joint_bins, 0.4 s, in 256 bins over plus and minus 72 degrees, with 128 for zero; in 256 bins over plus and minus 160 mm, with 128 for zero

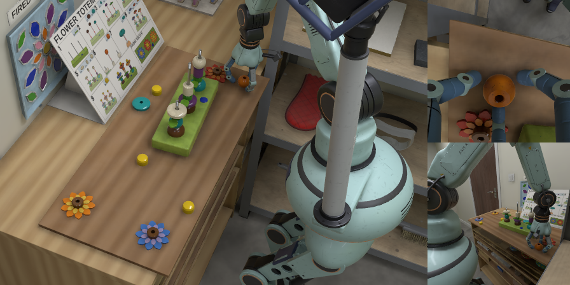R joints 32 33 120 11 22 -120, 336 -224 31, -1 0 -100, 20 98 0, 50, tips 0 -33 147, 29 16 146, -29 16 147. Torso joints 279. Base. Camera -184 1170 1378, 26 -62 -74, -88 -47 8

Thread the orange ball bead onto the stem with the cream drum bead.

128 128 128 128 128 128 36 128 139 128 118 123 128 138 122 128 128 128 128 128
